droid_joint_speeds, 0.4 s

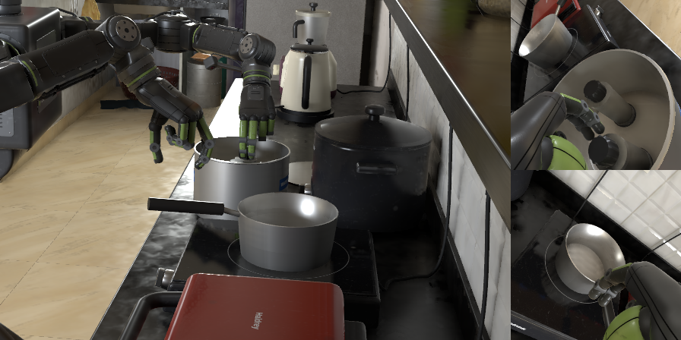R joints 105 82 -86 133 -108 84 -120, 398 -324 219, 0 0 -100, 98 -18 0, 56, tips 15 11 124, 24 83 126, 7 82 126, -10 40 66, -22 39 60. L joints 89 33 -89 83 114 -63 -46, 512 65 127, 1 1 -100, -2 100 1, 41, tips 15 -18 124, 24 -75 125, 7 -75 125, -10 -41 62, -22 -40 55. Torso joints 388. Base. Camera 514 -1697 635, 1 95 -30, 100 0 4

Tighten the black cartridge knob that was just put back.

[0.01, -0.01, 0.01, -0.01, 0.01, 0.01, 0.00, 0.41, 0.000, 0.000, 0.000, 0.000, 0.000, 0.000, 0.000, 0.000, 0.000, 0.000, 0.000, 0.000, 0.000, 0.000, 0.000, 0.43, 0.16, -0.57, 0.68, -1.09, 0.64, 2.40, 0.57, 0.000, 0.000, 0.000, 0.000, 0.000, 0.000, 0.000, 0.000, 0.000, 0.000, -0.001, 0.006, 0.003, 0.001, 0.007, -0.006, 0.000, 0.000, 0.000]
